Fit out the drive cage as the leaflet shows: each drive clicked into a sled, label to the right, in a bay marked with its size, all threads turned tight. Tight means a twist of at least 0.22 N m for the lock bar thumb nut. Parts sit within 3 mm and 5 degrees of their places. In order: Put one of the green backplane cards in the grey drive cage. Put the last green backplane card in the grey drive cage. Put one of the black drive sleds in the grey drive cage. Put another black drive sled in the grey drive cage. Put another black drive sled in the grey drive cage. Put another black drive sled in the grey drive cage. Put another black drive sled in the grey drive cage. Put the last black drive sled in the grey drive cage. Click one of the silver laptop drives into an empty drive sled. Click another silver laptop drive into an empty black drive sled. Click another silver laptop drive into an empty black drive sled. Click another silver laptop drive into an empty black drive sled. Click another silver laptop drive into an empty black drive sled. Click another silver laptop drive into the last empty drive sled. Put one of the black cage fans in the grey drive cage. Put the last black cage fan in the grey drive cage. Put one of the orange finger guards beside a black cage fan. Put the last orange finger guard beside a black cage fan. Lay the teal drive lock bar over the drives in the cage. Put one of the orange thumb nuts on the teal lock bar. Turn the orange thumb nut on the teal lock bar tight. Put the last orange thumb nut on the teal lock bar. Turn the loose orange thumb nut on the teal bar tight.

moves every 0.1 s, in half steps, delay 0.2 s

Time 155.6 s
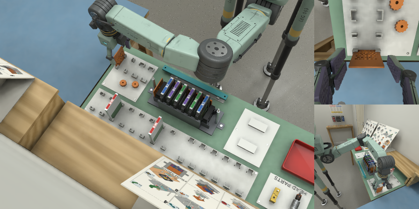C566 R442767418500600500448500415072e520710371

R500500500500500500460
R500500500500500500460
R500500500500500500460
R500500500500500500490
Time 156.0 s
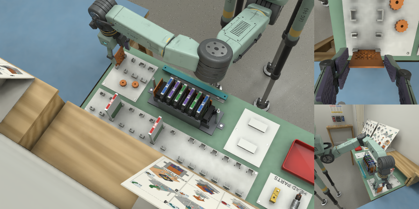C566 R442767418500600500448500415060e520710371

R500500500500500500490
R500500500500500500490
hold
hold
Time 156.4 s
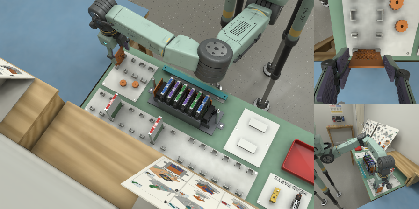C566 R442767418500600500448500415059e520710371

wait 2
R500486500
R500470500
R503454498
R512448492
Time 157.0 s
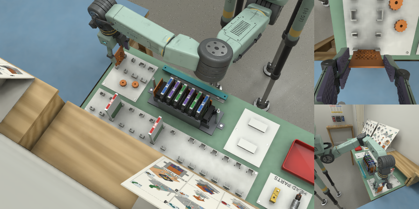C566 R442765418500600500448500415059e520709371

R531442475e534480487
R553442457e556482472
R569440445
R572442442
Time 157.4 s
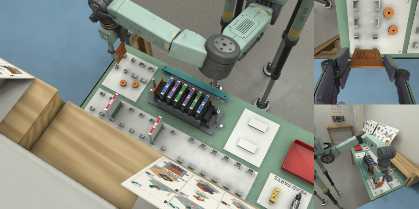C566 R447754414499600500448500415059e524705371

R572442442
R573442444
R574444441
R577448439
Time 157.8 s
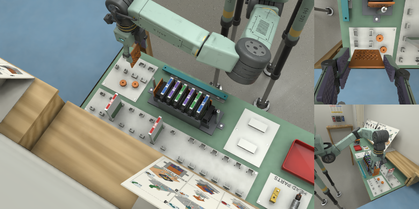C566 R463741402499600500448500415059e541700364

R579466438
R583484433
R586498431
R586506434
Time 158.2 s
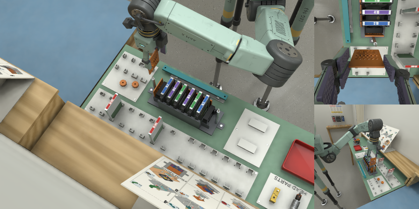C566 R480731389499600500448499415059e559698360

R587510432
R586512431e598510507
R588512430e599506516
R586510434e595504523
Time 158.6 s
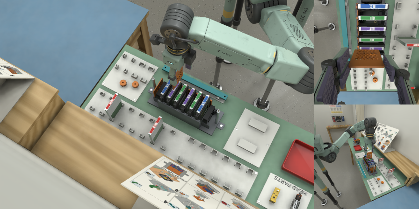C566 R499732374499600500448500415059e579704357

R584512435e588502528
R579516438e577508526
R557526455e558508522
R531540475e539500519
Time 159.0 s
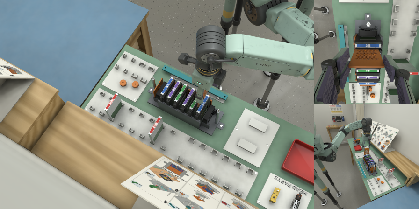C566 R518735359500600500448500415059e601705362

R512548489e524504511
R503550498e514516500
R500552500
R500552500
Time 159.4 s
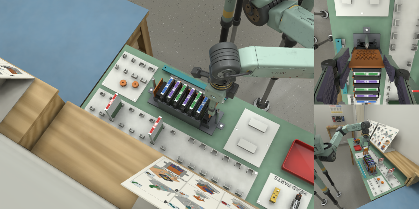C566 R524744355500600500448500415059e610707366

R500546500
R500538500
R500522500
hold
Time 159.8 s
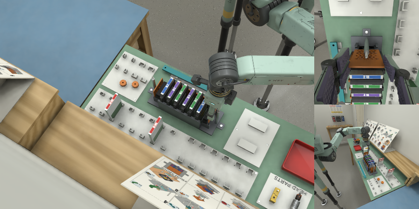C566 R524755355500600500448500415059e612712365

hold
R500506500
R500516500
R500522500
R500526500
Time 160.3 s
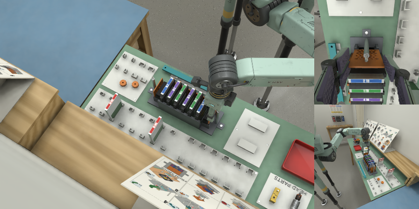C566 R524757355500600500448500415059e613713365

R500530500
R500532500
R500526500
R500520500
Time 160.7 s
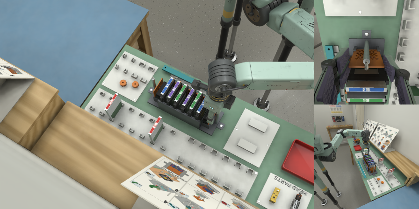C566 R524763355500600500448500415059e613716364

R500510500
hold
hold
R500506500500500500510
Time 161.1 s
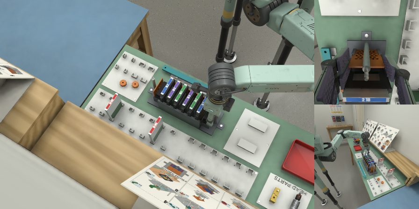C566 R524766355500600500448500415059e614718364

R500506500500500500507
hold
hold
R500498500
hold
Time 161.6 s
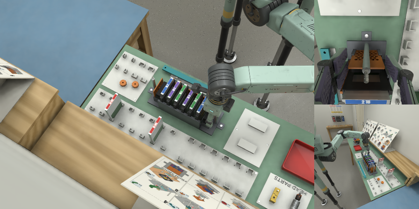C566 R524767354500600500448500415066e614718364

hold
R500484500
R500464500
R500440500
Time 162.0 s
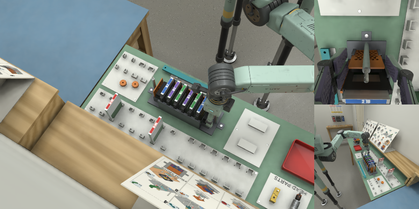C566 R524767355500600500448500415066e614718364

R501422502
R497424507
R492438517500500500468
R482466545
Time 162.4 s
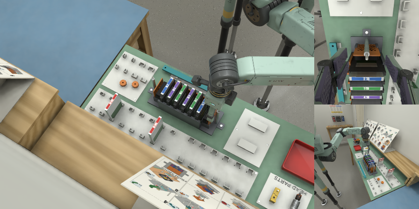C566 R525753355500600500448500415066e613713365

R471494572
R466508590
R463514599
R463516599
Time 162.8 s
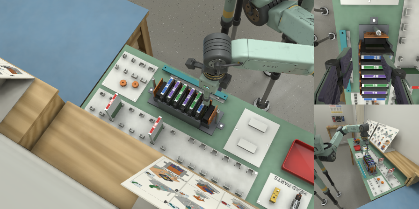C566 R520747366500600500448500415046e609706366

R465518595e443504476
R472526577e446516473
R480536549e466510484
R490544528
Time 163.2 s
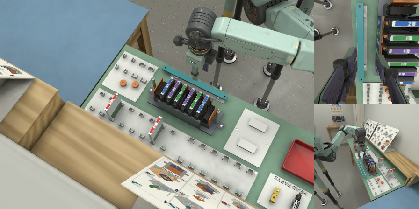C566 R512751387500600499448499415034e599703363

R496550512
R499550503
R500550500
R500552500
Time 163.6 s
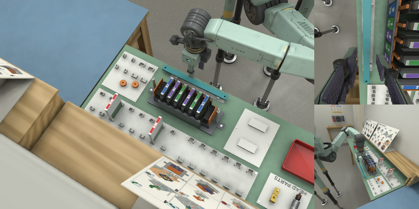C566 R510760393500600500448500415034e594705360

R500550500
R500546500
R500536500
R500520500
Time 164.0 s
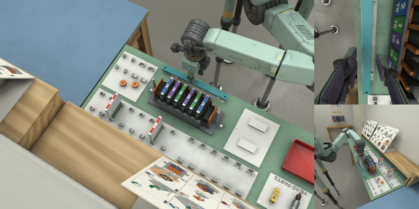C566 R510772393500600500448500415034e593710358

hold
hold
R500510500
R500520500
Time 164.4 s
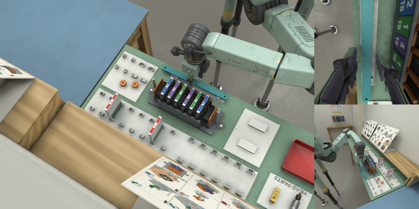C566 R510775393500600500448500415034e593711357

R499524498
R499520498
R500512500
hold
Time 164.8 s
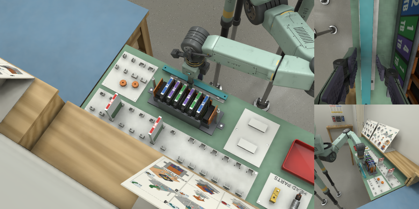C566 R510779392500600500448500415034e593713357

hold
R500500500500500500466
hold
hold
hold
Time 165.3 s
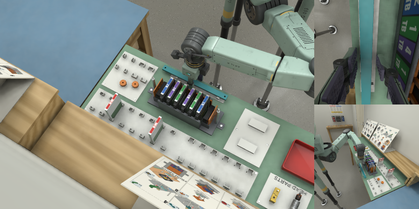C566 R510780392500600500448500415032e593713357

hold
hold
hold
hold
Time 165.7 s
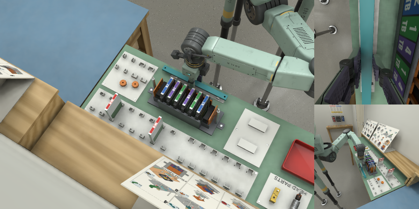C566 R510780392500600500448500415019e593713357

hold
hold
R500478500
R500452500
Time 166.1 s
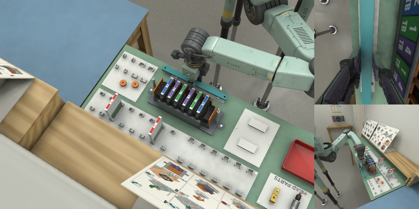C566 R510780392500600500448500415019e593713357

R500424500
R499404498
R494402492
R491414479
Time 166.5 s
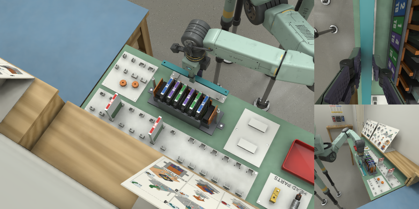C566 R510768392499600500448500415019e594710358

R481434450
R470450422
R464460409
R467472418
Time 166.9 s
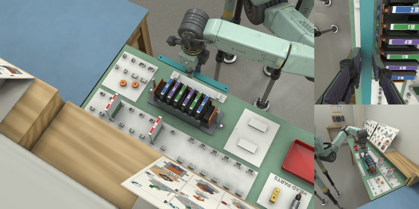C566 R507750385500600500448500415019e593704361

R477494443
R488516472
R495516489
hold
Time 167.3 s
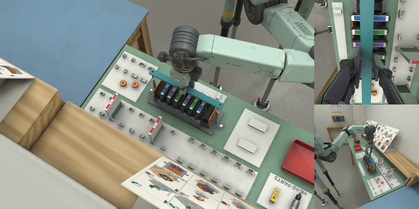C566 R501747370500600501448501415019e589704359

hold
hold
R500508500
R503516501
R503520501
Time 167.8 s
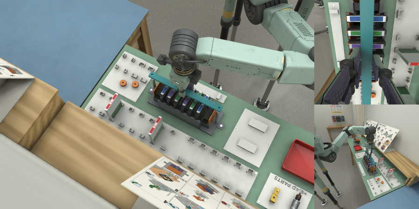C566 R501748369500600500448500415019e589705359

R500522500
R500522500
R500518500
R502510499
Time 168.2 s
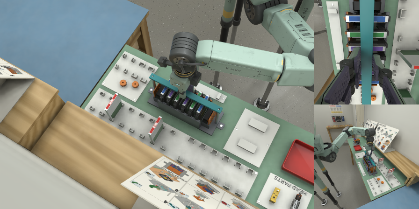C566 R501752369500600500448500415019e589707358

hold
hold
R500504500500500500510
R500504500500500500509
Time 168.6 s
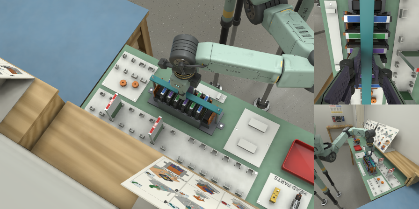C566 R501754369500600500448500415019e589708358

hold
R500500500
hold
hold
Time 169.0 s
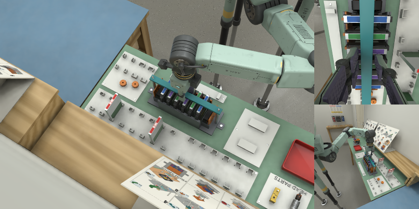C566 R501755369500600500448500415028e589708358

R500484500
R494468502
R474466512500496500500
R449472524500492500510
R427480534500486500500
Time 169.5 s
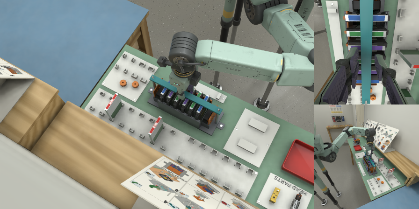C566 R500750370500600500448500414028e589706358

R414488540500482500500e404490497
R408494542500480500500e396508495
R408498542500478500500e399498507
R411510543500476500500e407490516
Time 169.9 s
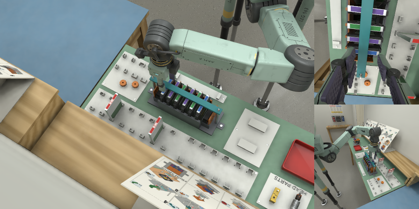C566 R483746377500600500458500409038e573702358

R413522543498474501500e410512512
R420546539499474503500e416540503
R432568531499476503500e433540504
R437576528499476503500e439530509
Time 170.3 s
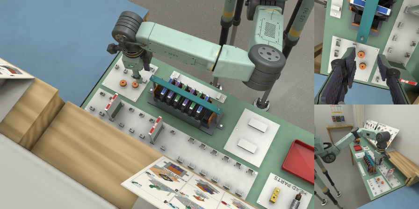C566 R463750387501600500476500403038e550702360

R439578528498478501500e441528513
R446574527498482501500e446532512
R454570521501486502500e456532510
R472554512e476524504
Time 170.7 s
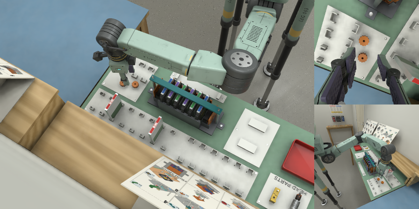C566 R450766393501600500493500400038e536710362

R489538505e490518499
R497520502e496512498
hold
hold
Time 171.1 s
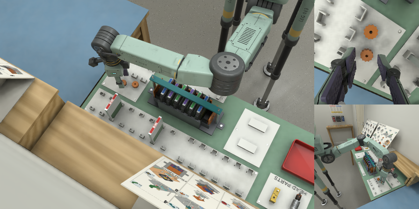C566 R444776395501600500497500400038e529715364

hold
R502510499
R500520500
R499524498
R500522500498500501500
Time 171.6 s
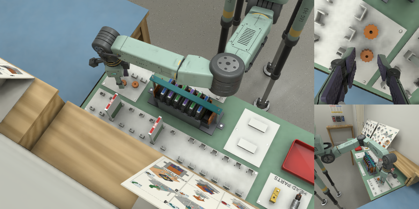C566 R444777395500600500497500400038e529716363

R500512500
hold
hold
R500500500500500500462
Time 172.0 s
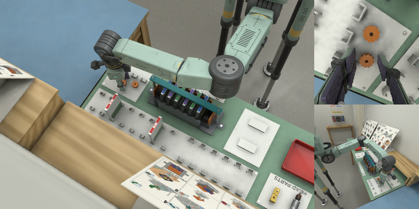C566 R444782395500600499497499400038e529718363

hold
hold
hold
hold
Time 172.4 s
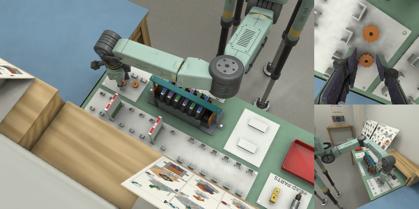C566 R444782395500600499497499400030e529718363

hold
hold
hold
hold
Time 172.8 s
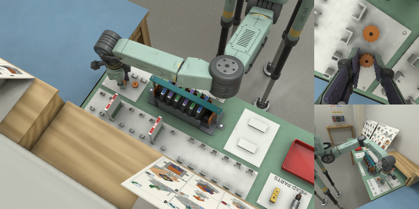C566 R444782395500600499497499400023e529718363

hold
R502482499
R504462499500496500500
R512446497500476500500
